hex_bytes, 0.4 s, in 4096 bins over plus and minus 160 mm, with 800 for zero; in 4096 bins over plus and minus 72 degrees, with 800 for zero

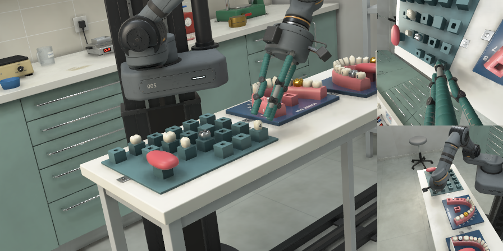R 126 357 1065, -46 81 -36, -21 29 93, 30. Base. Camera 390, -5 32 94, 99 14 0

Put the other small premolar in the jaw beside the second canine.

8447DE736800800800C3B800800800
